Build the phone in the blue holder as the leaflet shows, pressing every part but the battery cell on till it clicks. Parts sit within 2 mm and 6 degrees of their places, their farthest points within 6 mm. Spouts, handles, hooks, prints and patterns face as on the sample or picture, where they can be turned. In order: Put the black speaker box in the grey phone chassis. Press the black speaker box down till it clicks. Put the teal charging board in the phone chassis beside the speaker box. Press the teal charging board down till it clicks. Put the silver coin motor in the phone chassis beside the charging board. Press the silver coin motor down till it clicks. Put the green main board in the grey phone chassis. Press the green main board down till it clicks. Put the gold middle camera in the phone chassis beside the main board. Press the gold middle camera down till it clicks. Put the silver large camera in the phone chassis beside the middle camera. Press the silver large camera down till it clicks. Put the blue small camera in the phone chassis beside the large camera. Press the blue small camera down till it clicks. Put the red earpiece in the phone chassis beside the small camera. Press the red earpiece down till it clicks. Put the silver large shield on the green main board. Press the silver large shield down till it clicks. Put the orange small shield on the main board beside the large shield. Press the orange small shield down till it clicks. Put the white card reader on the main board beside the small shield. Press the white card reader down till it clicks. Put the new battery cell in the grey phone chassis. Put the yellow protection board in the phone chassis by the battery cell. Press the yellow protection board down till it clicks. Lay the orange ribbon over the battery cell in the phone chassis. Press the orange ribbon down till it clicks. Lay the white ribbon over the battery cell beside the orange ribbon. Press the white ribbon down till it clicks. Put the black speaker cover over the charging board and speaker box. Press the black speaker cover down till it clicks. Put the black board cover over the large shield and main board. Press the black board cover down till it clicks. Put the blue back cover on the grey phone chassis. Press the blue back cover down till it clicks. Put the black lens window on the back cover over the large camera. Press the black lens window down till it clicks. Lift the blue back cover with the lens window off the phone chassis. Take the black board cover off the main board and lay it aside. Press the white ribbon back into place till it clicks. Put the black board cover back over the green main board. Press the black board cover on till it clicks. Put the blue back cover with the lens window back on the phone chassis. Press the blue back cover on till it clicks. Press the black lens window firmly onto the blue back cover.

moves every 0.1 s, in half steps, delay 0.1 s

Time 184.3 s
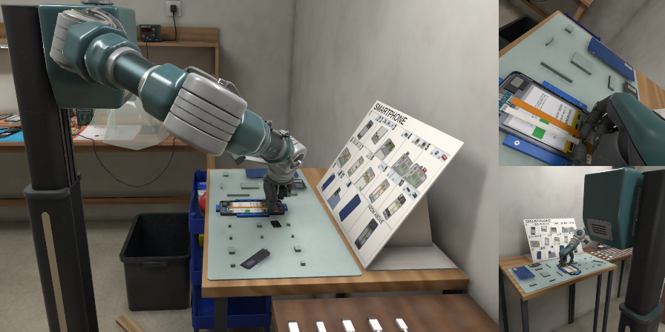C520 R516613482496600501501499600002t518535606i519558608m506544567r490541560l479540554e485531393

R498484502t500495500i499506500m500500502r500500501l500500501
R496470501t499489501i498512500m500499504r500500502l500499502
R485468491495500503500t499485501i497516499m500499505r500499504l500499504e498476489
R469482478489500506500t498482504i497517503m500500504r500500504l501499503e495472485
R453492467484500511500t497485507i498514507m500500503r500500502l500500502
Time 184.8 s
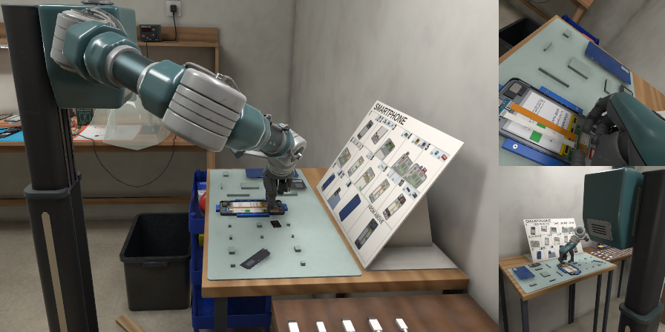C520 R515609482496600500501500600017t517525607i517569608m506543571r490540562l478539557e484528392

R444498463481500513500r500500502l500500501
R449500466484500511500l500500501
R462500475486500508500
R480498488t501500500
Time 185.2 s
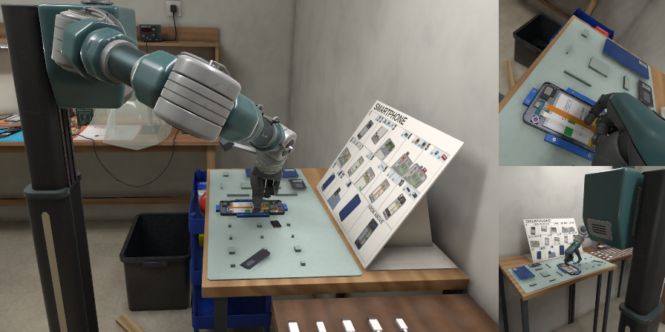C520 R505608474488599489500511599038t514510614i515583615m506543574r490540566l478539559e482524388

R491498496497500504500
R498500502
hold
hold
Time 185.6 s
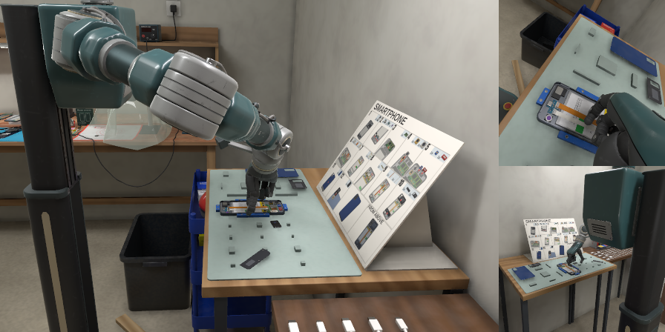C520 R503608472486598486500515599038t515510614i515583615m506543574r490540566l479539559e482524388

R498504502
R496510499500502498500
R498516500498502498500
R498520500
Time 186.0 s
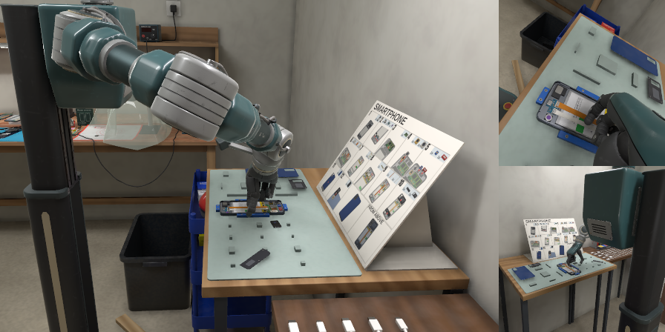C520 R503609472486598486501514599038t515510614i515583615m506543574r490540566l479539559e482524388

R500522502496500501500
R498528500494500501500
R498526498492500501500i498504503
R497524493i498506504
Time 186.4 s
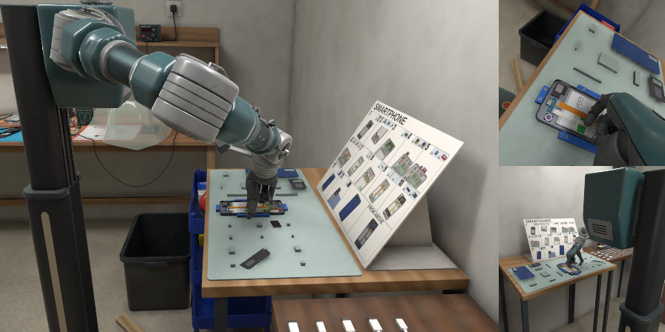C520 R503611473486598485501515599036t515510614i517579612m506543574r490540566l479539559e482526389

Ri497508506
Ri497510506
Ri497511506
R498510491t501506493i499499497
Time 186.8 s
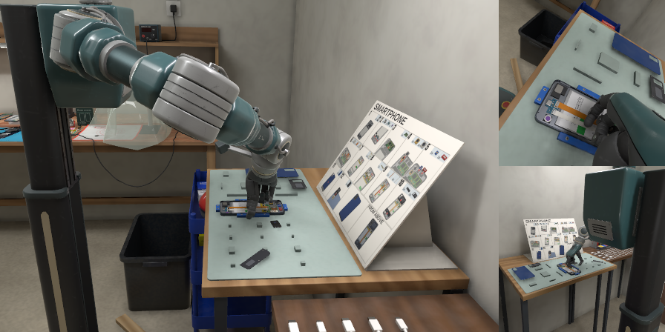C520 R503611473487598485501515599036t515510614i516578612m506543574r490540566l479539559e483526389

R498486491t502512492i501492496e502482498
R499474486496496499500t501512494
R498470475501486496500t500504499i500501499
R498484445505470495500t500506498i500495497m500500499r500500499l500500499
